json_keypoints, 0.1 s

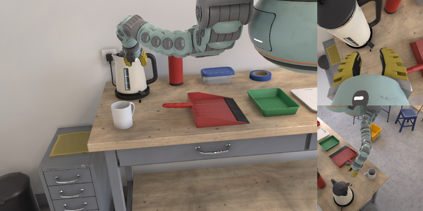R 494 -497 214, -12 -54 -83, -98 21 0, 43. Camera 436 721 593, -2 -90 -44, -100 5 -7
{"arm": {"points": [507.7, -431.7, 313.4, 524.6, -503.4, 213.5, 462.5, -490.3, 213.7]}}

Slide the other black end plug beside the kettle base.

{"arm": {"points": [507.8, -431.7, 292.2, 523.9, -503.3, 192.3, 463.3, -490.5, 192.6]}}
